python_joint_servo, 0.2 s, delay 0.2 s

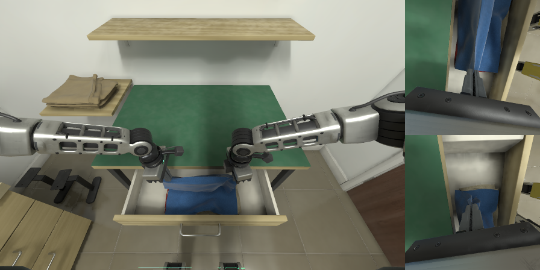R joints 77 30 -115 105 70 -67 161, 356 -121 823, -2 -7 -100, -98 -20 3, 2. L joints 73 42 -111 107 73 -54 -24, 354 128 822, -4 -19 -98, -100 6 3, 2. Torso joints 480. Base. Head 0 50. Camera 117 0 1349, 64 0 -77, 0 -100 0
right.servo_j([1.346, 0.530, -2.009, 1.835, 1.214, -1.174, 2.805])
right.gripper.move(0.002)
left.servo_j([1.278, 0.732, -1.939, 1.872, 1.276, -0.949, -0.415])
left.gripper.move(0.002)
torso.move(0.480)
base.move(0.000, 0.000, 0.000)
head.move(0.002, 0.872)

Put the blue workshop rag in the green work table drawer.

right.servo_j([1.285, 0.521, -2.027, 1.827, 1.197, -1.156, 2.817])
right.gripper.move(0.000)
left.servo_j([1.220, 0.723, -1.959, 1.860, 1.259, -0.925, -0.406])
